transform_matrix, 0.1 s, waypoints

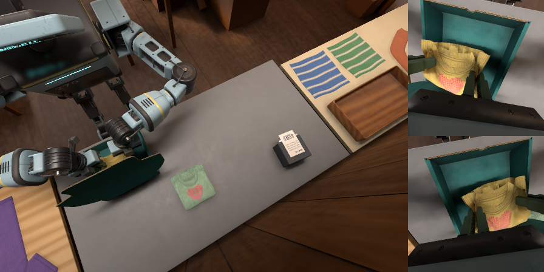R 485 -68 131, 0 22 -98, -1 98 22, 7. L 488 47 131, 1 -21 -98, -1 98 -21, 8. Base. Camera 822 201 956, -28 19 -94, 49 87 2
right matrix: -1.000 -0.009 -0.005 0.485 -0.009 0.976 0.217 -0.068 0.003 0.217 -0.976 0.131; gripper: 0.007
left matrix: -1.000 -0.007 0.009 0.488 -0.009 0.977 -0.212 0.047 -0.007 -0.212 -0.977 0.131; gripper: 0.008
base: 0.000 0.000 0.000

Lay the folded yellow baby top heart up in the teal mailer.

right matrix: -1.000 -0.008 -0.008 0.489 -0.010 0.976 0.219 -0.068 0.007 0.219 -0.976 0.114; gripper: 0.006
left matrix: -1.000 -0.012 0.008 0.492 -0.013 0.977 -0.213 0.047 -0.005 -0.213 -0.977 0.115; gripper: 0.005
